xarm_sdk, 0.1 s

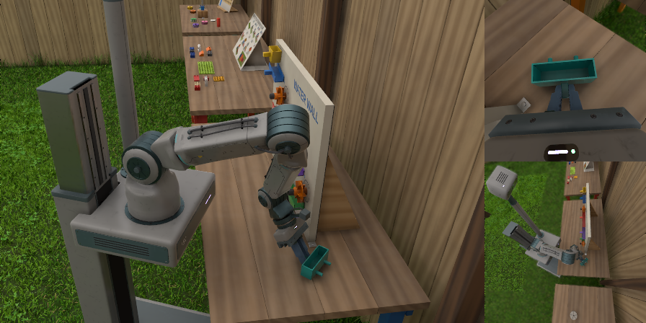R 485 120 23, 54 -20 -82, -35 -94 0, 13. Base. Camera 539 -897 967, -21 83 -52, 97 26 2
arm.set_servo_cartesian([485.1, 120.1, 23.3, -179.9, -35.2, -20.4])
arm.set_gripper_position(99)
base.move(0.0, 0.0, 0.0)

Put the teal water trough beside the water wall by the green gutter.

arm.set_servo_cartesian([483.0, 120.4, 50.8, -179.9, -34.9, -20.4])
arm.set_gripper_position(2)
